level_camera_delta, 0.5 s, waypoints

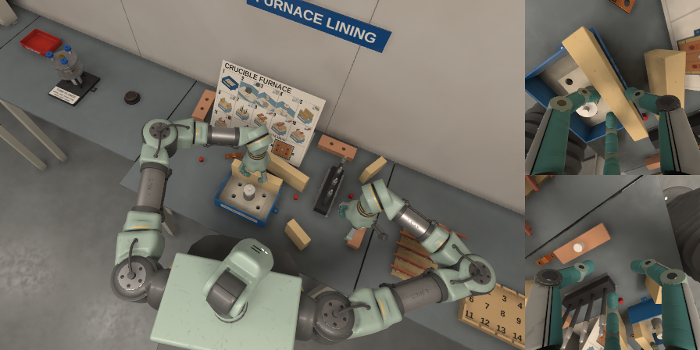R 350 1013 334, 0 100 -1, -100 0 -8, 60, tips 0 -38 147, 33 19 147, -33 19 146. L 36 1056 539, 2 100 2, 42 -2 91, 41, tips 0 30 148, 23 -15 147, -23 -15 147. Base. Camera 1953, 5 89 45, 100 -6 0

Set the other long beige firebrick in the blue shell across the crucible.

R500500500500500500501t500500500i500500500m500500500 L575460527499514502520t500508499i511496499m490496499 B500500500
